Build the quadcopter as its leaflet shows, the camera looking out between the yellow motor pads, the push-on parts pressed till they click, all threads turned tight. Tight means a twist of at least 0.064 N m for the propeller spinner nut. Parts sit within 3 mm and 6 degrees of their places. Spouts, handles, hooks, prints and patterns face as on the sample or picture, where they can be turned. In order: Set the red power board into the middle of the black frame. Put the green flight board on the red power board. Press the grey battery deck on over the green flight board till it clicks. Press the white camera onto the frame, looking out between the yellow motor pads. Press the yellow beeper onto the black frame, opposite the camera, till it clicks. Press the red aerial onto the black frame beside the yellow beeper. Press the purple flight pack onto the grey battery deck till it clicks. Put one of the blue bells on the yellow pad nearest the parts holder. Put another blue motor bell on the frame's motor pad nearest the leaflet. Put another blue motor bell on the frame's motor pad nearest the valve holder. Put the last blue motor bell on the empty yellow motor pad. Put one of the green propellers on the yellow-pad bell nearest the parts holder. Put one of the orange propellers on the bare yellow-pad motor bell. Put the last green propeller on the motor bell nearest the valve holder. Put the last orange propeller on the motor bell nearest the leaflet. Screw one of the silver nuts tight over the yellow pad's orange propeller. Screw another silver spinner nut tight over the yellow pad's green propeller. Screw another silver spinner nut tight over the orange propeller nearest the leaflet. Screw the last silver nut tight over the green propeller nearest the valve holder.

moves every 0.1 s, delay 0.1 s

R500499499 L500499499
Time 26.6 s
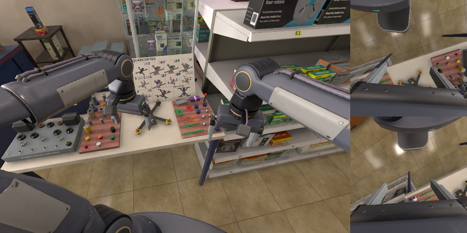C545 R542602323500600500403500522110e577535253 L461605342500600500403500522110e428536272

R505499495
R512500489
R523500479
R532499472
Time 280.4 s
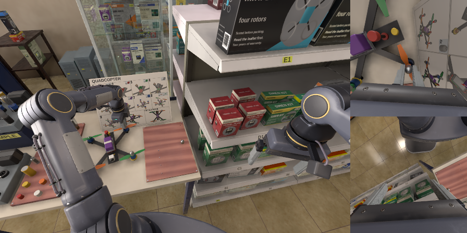C545 R568601301500600500403500522110e582538224 L428663390500600500525500597017e416568321

L500499499500558500500
L500499498500557500500
L500499498500553500510
L501499498500534500507
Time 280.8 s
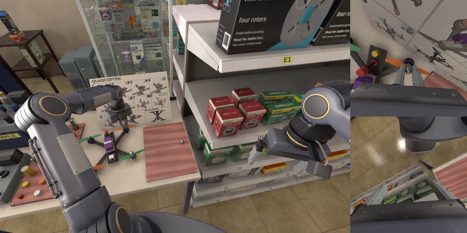C545 R568601301500600500403500522110e582538224 L428663390500600500588500547017e412571321

hold
hold
L500499499
hold
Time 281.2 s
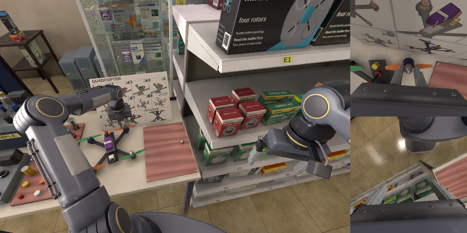C545 R568601301500600500403500522110e582538224 L428663390500600500596500529024e412571321

hold
hold
L501499499500477500500
L501499499500454500500e506496501
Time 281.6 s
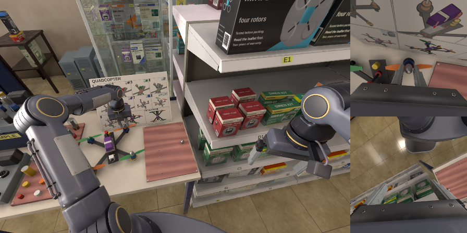C545 R568601301500600500403500522110e582538224 L428663390500600500592500540024e412571321

L501498499500445500500
L500499499500443500500
L500499499500443500500
L500499499500443500500
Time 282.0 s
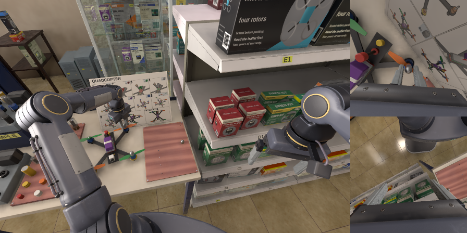C545 R568601301500600500403500522110e582538224 L428663390500600500534500594024e416568321

L500498499500443500500
L500499499500443500500
L500499499500442500500
L500499499500444500500
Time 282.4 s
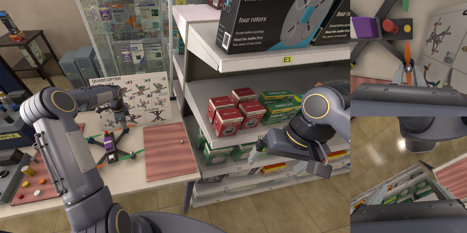C545 R568601301500600500403500522110e582538224 L428663390500600500453500588024e421565322

L501499499500444500500
L501499499500443500500
L500499499500443500500
L500499499500443500500e510497502
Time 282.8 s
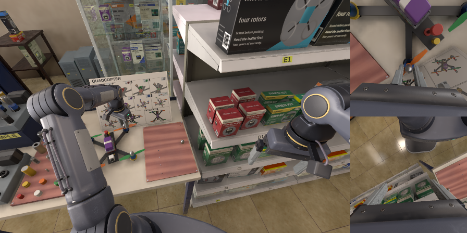C545 R568601301500600500403500522110e582538224 L428663390500600500403500525024e426563323

L500499499500443500500
L500499499500444500500
L501499499500444500500
L500499499500443500500
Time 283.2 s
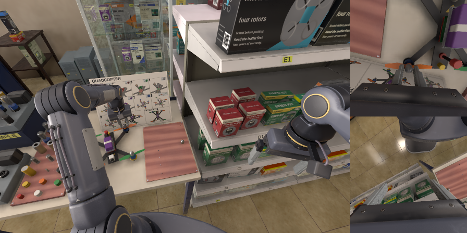C545 R568601301500600500403500522110e582538224 L428663390500600500416500445024e432562324

L500499499500443500500
L500499499500444500500
L500499499500443500500
L500499499500444500500
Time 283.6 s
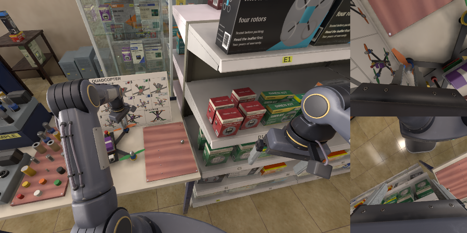C545 R568601301500600500403500522110e582538224 L428662390500600500485500401024e438561325

L500499499500444500500
L500499499501442500500
L500499499501444500500
L500499499500444500500
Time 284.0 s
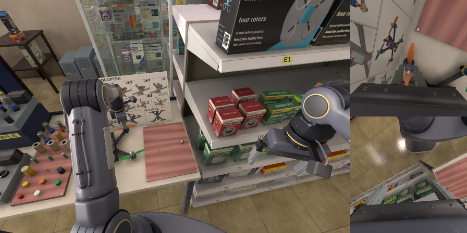C545 R568601301500600500403500522110e582538224 L428662390500600500570500429024e445560327

L500499499500444500500e513502504
L500499499500448500500
L500499498500466500500
hold
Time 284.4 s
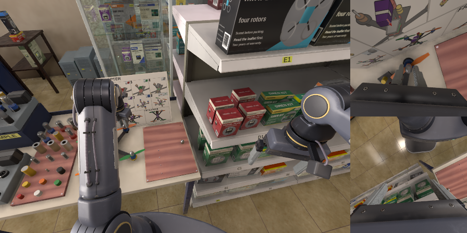C545 R568602301500600500403500522110e582538224 L428662390500600500598500481024e450561328

hold
L500500499500500500476
hold
hold
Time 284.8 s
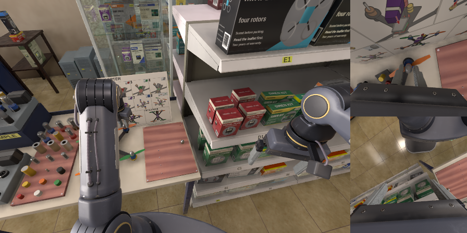C545 R568601301500600500403500522110e582538224 L428663390500600500598500482024e450561328

hold
hold
hold
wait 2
L500499499500523500500
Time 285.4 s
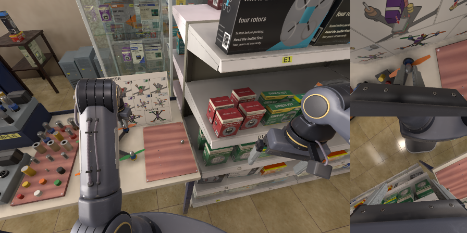C545 R568601301500600500403500522110e582538224 L428663390500600500598500482018e450561328

L500499499500546500500
L500499499500556500500
L500499499500556500500
L500499499500557500500
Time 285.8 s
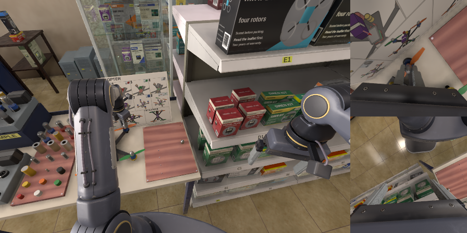C545 R568601301500600500403500522110e582538224 L428663390500600500568500427018e444561327

L500499499500557500500
L500499499500556500500
L500499499500557500500
L500499499500556500500
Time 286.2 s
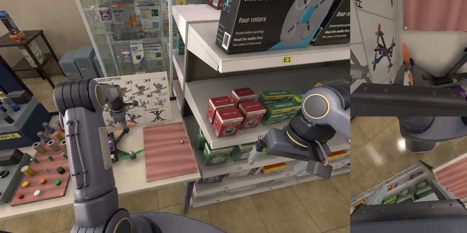C545 R568601301500600500403500522110e582538224 L428663390500600500492500400018e438561325

L500499499500556500500
L500499499500556500500
L500499499500554500500
L500499499500542500500
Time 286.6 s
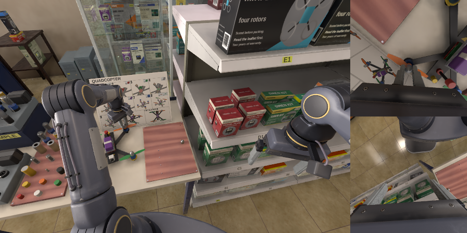C545 R568601301500600500403500522110e582538224 L428663390500600500416500446018e432562324

L500499499500528500500
L500499499500520500500
L500499499500519500500
L500499499500518500500
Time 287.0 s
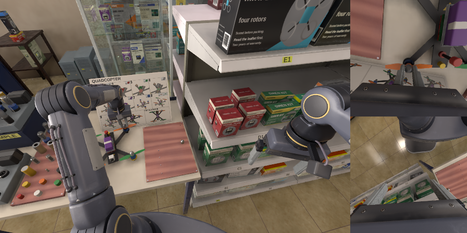C545 R568601301500600500403500522110e582538224 L428663390500600500402500479018e429562324

L500499499500521500500
L500499499500534500500
L500499499500548500500
L500499499500554500500e485506498
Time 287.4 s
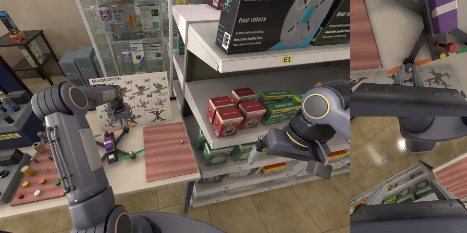C545 R568601301500600500403500522110e582538224 L428663390500600500404500527018e426563323

L500499499500554500500
L500499499500542500500
L500499499500527500500
L500499499500521500500
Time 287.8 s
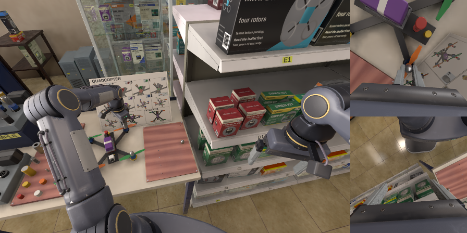C545 R568602301500600500403500522110e582538224 L428663390500600500434500575018e422565322

L500499499500519500500
L500499499500518500500
L500499499500521500500
L500499499500534500500
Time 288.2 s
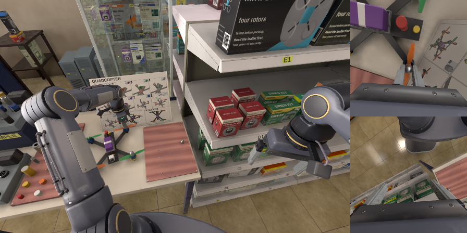C545 R568602301500600500403500522110e582538224 L428663390500600500462500592018e420566322

L500499499500548500500
L500499499500555500500
L500499499500554500500
L500499499500541500500
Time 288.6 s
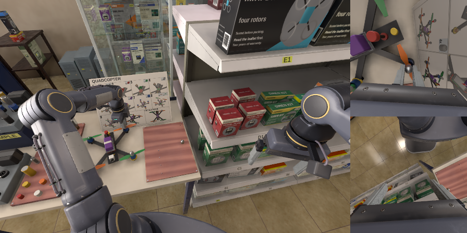C545 R568602301500600500403500522110e582538224 L428663390500600500525500597018e416568321

L500499499500527500500
L500499499500520500500
L501499499500519500500
L501499499500519500500
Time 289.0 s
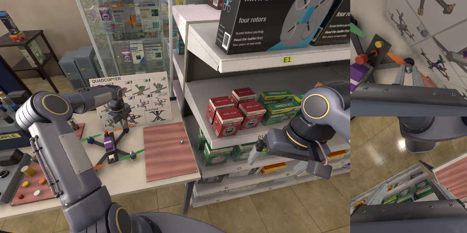C545 R568602301500600500403500522110e582538224 L428663390500600500562500579018e414570321

L500499499500521500500
L500499499500534500500
L500499499501544500510e490508498
L500499499501531500507
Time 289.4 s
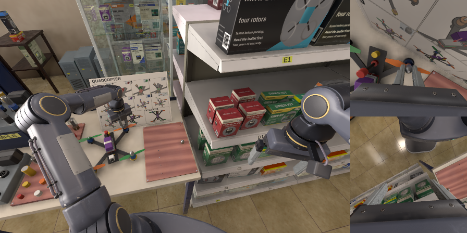C545 R568601301500600500403500522110e582538224 L428663390500600500592500539018e412571321

L501499499500512500500
L501499499500502500500
hold
hold
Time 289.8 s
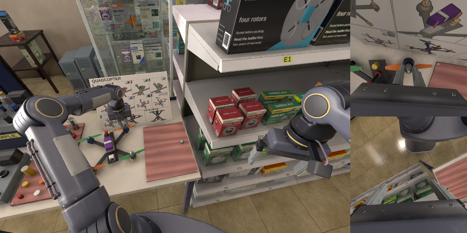C545 R568601301500600500403500522110e582538224 L428663390500600500596500528025e411572321

hold
hold
L500499499500477500500
L500499499500454500500
L501498499500444500500
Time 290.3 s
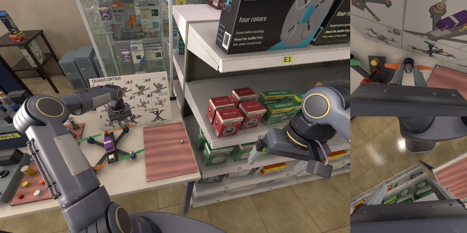C545 R568601301500600500403500522110e582538224 L428663390500600500582500558025e413570321

L501498499500444500500
L500499499500444500500
L500499499500444500500
L500499499500444500500
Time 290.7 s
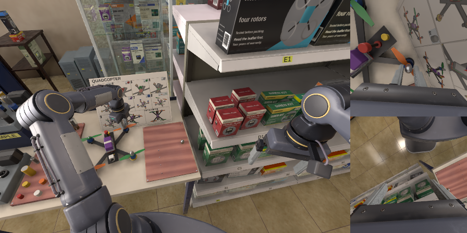C545 R568601301500600500403500522110e582538224 L428662390500600500514500599025e417567321

L500499499500443500500
L500499499500443500500e509495502
L500499499500442500500
L500499499500443500500
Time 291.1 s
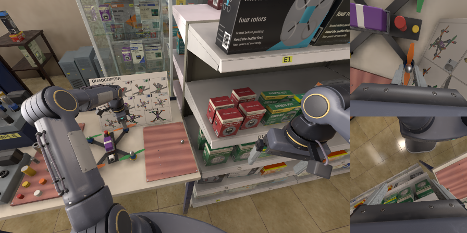C545 R568601301500600500403500522110e582538224 L428663390500600500436500577025e422565322

L501499499500443500500
L501498499500444500500
L500499499500444500500
L500499499500444500500
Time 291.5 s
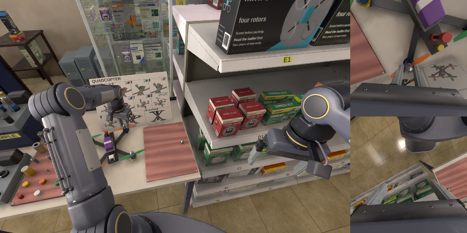C545 R568602301500600500403500522110e582538224 L428663390500600500400500494025e427563323

L500499499500442500500
L500499499500444500500
L500499499500444500500
L500499499500443500500
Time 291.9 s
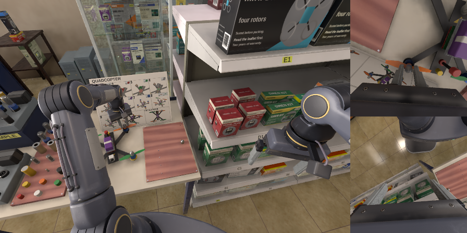C545 R568602301500600500403500522110e582538224 L428663390500600500429500430025e433561324

L500499499500442500500
L500499499500442500500e511499502
L501499499500443500500
L500499499501443500500
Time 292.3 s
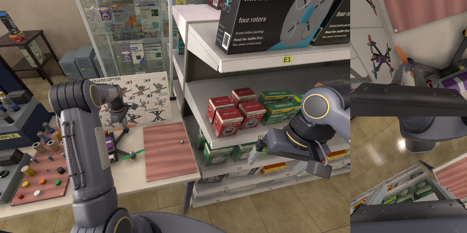C545 R568601301500600500403500522110e582538224 L428662390500600500505500400025e439561326

L500499499501444500500
L500499499500444500500
L500499499500444500500
L500500499500443500500
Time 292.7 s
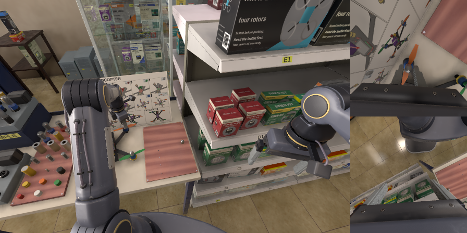C545 R568601301500600500403500522110e582538224 L428662390500600500576500436025e445561327

L500499499500447500500
L501499499500467500500
L500499499500488500500
hold
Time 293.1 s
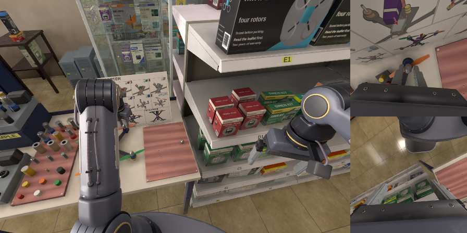C545 R568601301500600500403500522110e582538224 L428662390500600500598500481025e450561328

L499499499500500500475
hold
hold
hold
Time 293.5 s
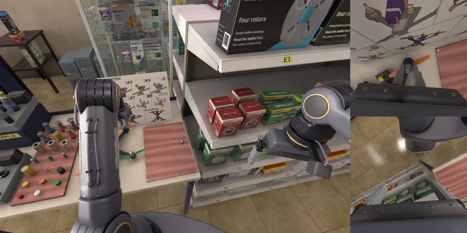C545 R568601301500600500403500522110e582538224 L428662390500600500598500481018e450561328

hold
hold
L500500499500523500500
L500500499500545500500
L500500499500555500500
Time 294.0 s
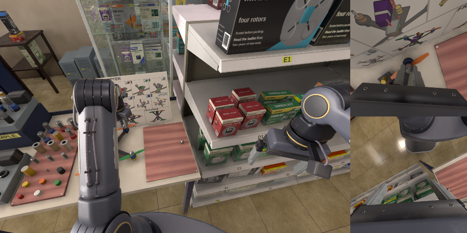C545 R568601301500600500403500522110e582538224 L428662390500600500587500451018e447561327

L500500499500554500500
L500500499500554500500
L500500499500555500500
L500500499500555500500
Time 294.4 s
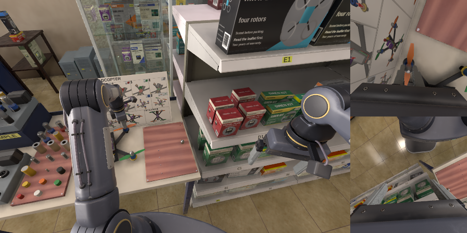C545 R568601301500600500403500522110e582538224 L428662390500600500526500403018e441561326

L500500499500554500500
L500500499500554500500
L500500499500555500500
L500500499500555500500
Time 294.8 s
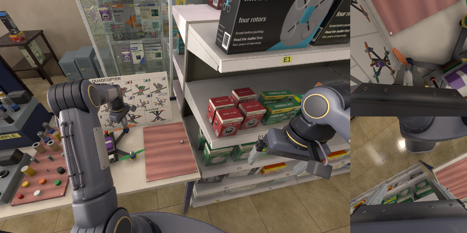C545 R568601301500600500403500522110e582538224 L428662390500600500450500414018e435561325

L500500499500555500500e482504497
L500500499500556500500
L500500499500555500500
L500500499500555500500
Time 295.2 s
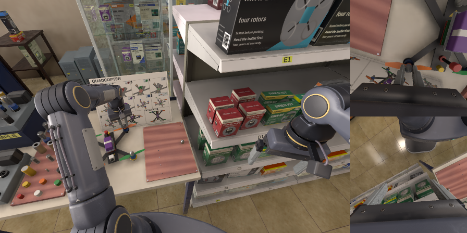C545 R568601301500600500403500522110e582538224 L428662390500600500403500477018e429562324

L500500499500554500500
L500500499500555500500
L500500499500555500500
L501500499500554500500
